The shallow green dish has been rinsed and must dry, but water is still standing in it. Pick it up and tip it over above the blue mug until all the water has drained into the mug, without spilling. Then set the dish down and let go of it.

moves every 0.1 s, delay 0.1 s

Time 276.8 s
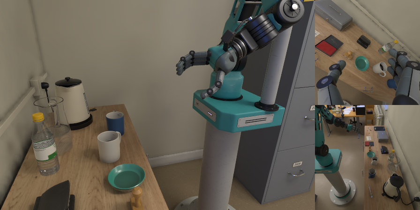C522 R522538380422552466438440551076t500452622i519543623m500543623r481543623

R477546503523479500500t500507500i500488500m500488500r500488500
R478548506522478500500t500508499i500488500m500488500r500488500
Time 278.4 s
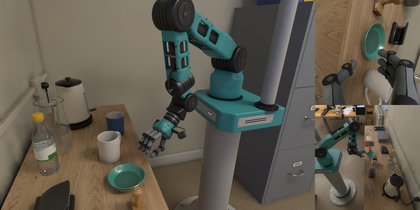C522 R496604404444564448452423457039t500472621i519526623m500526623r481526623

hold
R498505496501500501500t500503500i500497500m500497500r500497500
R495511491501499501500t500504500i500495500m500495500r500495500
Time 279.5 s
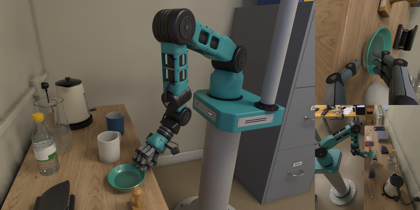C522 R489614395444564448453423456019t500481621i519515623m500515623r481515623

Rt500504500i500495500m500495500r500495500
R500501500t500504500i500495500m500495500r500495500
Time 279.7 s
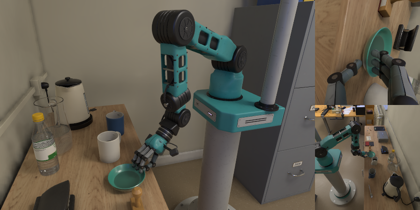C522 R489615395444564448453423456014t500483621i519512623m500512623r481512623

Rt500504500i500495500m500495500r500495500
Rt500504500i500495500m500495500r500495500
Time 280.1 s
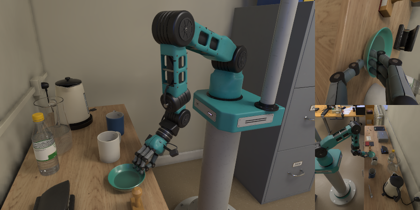C522 R489615395444564448454423456005t500487622i519509624m500507623r481507624

Rt500511495i500492496m500495497r500494497
Rt500521487i500486493m500490494r500488493
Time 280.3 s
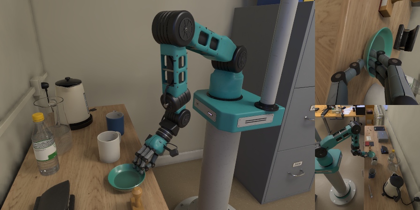C522 R489615395444564448453423456004t500487622i519509624m500505623r481507624

Rt500528482i500482491m500486492r500484491
Rt500526483
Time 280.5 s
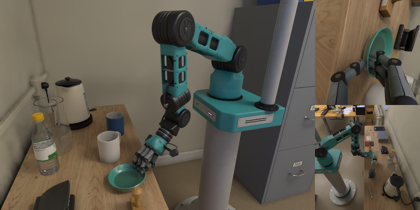C522 R489615395444564448453423456000t500489620i519507623m500503622r481506623

Rt500525484
Rr500484492
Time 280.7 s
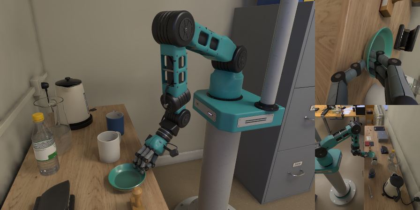C522 R489615395444564448453423456000t500490620i519507623m500503622r481506623

R500499500t500524485
R500498500
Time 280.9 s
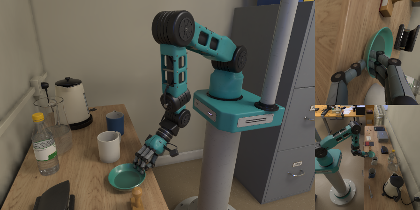C522 R489615395444564448453423456000t500490620i519507623m500503622r481506623

R500496500
R500494500
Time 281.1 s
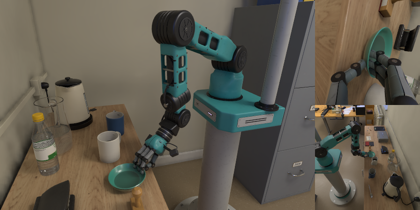C522 R489615395444564448453423456000t500490620i519507623m500503622r481506623

R500492500
R500492500
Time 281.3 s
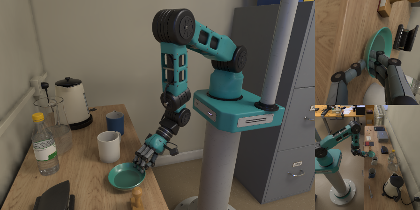C522 R489614395444564448453424456000t500490620i519507623m500503622r481506623

R500493500
R500496500
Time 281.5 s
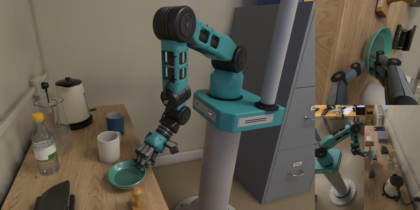C522 R489612395444564448453424456000t500490620i519507623m500503622r481506623

R500498500
hold
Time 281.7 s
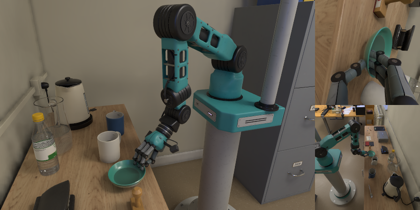C522 R489611395444564448453424456000t500490620i519507623m500503622r481506623

hold
R500496501500502500500
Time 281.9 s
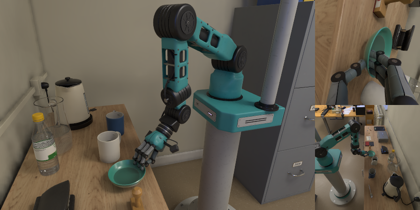C522 R489611395444564448453424456000t500490620i519507623m500503622r481506623

R500492501500504500500
R500486502499506500500
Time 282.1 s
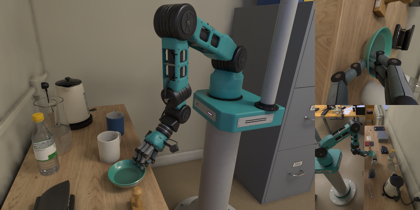C522 R489610395443565449452424456000t500490620i519507623m500503622r481506623

R500481504500509500500
R499473505500512501500m500488494r500483491
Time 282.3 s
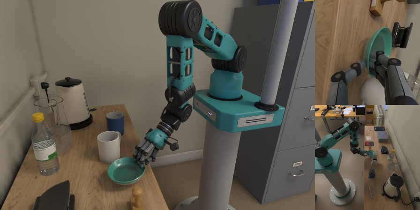C522 R489607396441565452450424459000t500490620i519507623m500503622r481506623

R498468505500515501500
R496466509500517501500
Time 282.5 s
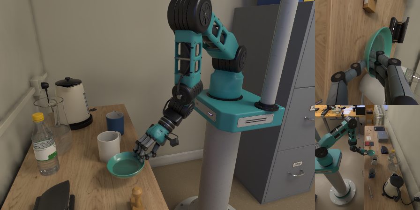C522 R489601397436564457447424464000t500490620i519507623m500503622r481506623

R496468514500517501500
R495473520500517501500
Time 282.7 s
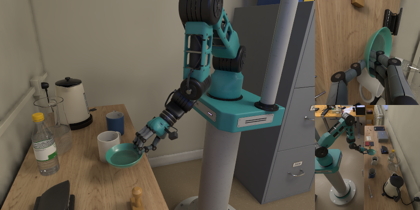C522 R488594399432564466443423471000t500490620i519507623m500503622r481506623

R493478525500516501500
R493485528500516501500
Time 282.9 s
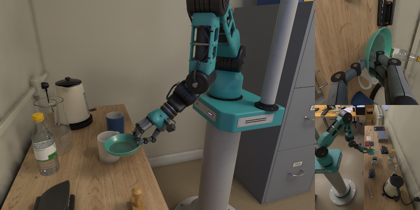C522 R487589404428564474440423478000t500490620i519507623m500503622r481506623

R492491531500516501500
R492496532500516501500
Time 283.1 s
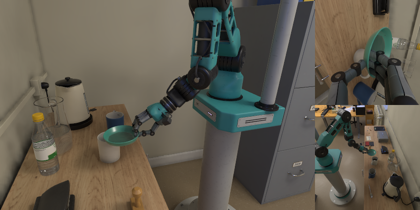C522 R485586411425564482438423485000t500490620i519507623m500503622r481506623

R491499533500517500500
R491501533500517500500
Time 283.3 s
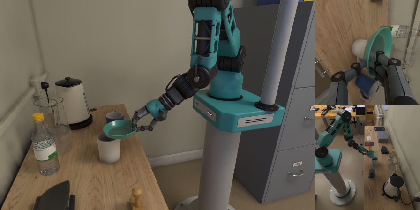C522 R483585418423564491437423493000t500490620i519507623m500503622r481506623

R491501533500516501500
R491501532500516501500
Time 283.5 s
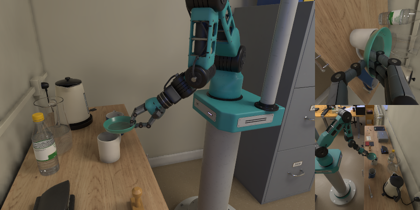C522 R481586425423564501436423501000t500490620i519507623m500503622r481506623

R491501532500516500500
R491501533500516500500
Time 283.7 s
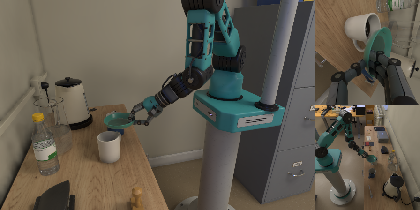C522 R479586432423563510437423508000t500490620i519507623m500503622r481506623

R492501532500515501500
R493501528500513501500t500523486i500482491r500482490
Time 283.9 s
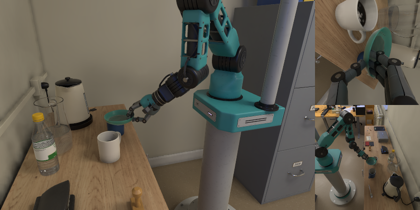C522 R477586439425564518438423516000t500490620i519507623m500503622r481506623

R494500522500511500500
R495500515500508500500
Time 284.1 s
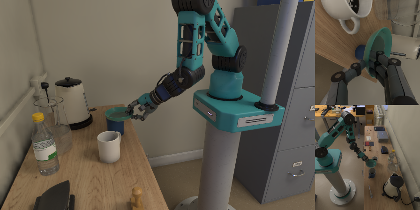C522 R475586445427563525440423522000t500490620i519507623m500503622r481506623

R497500509500505500500
R499500504
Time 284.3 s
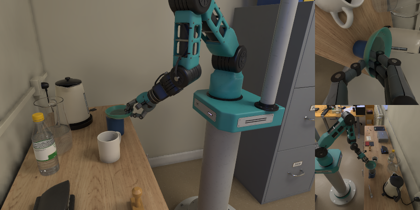C522 R474587448428564529441423525000t500490620i519507623m500503622r481506623

hold
R500500500501500501500
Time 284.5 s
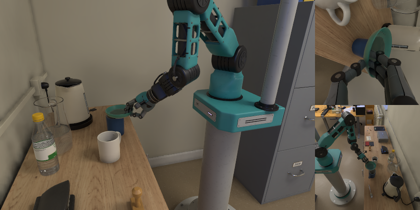C522 R474587449429564530442423526000t500490620i519507623m500503622r481506623

hold
hold
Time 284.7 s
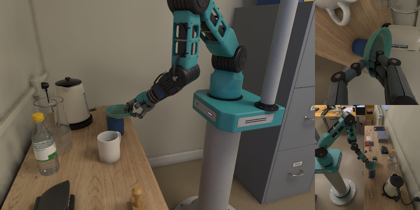C522 R474587449429563530442422525000t500490620i519507623m500503622r481506623

hold
hold
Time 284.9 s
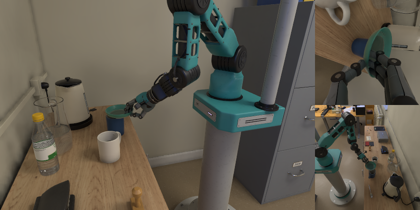C522 R474587449428563530442422525000t500490620i519507623m500503622r481506623

hold
hold
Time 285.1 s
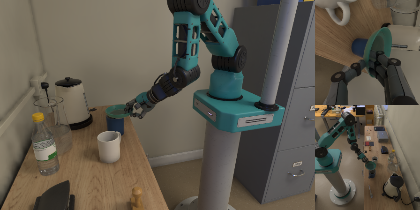C522 R474587449428563530442422525000t500490620i519507623m500503622r481506623

hold
hold
